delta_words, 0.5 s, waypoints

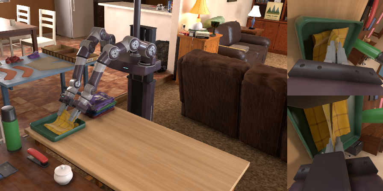R -501 857 1582, -34 74 -58, -44 -67 -60, 7. L -409 851 1505, -46 74 -49, -44 -67 -60, 7. Base. Camera 1711, 2 40 91, 100 -5 0

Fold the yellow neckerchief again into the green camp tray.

R right 0 tipaway 0 close 2 L right 0 close 1 B500499500
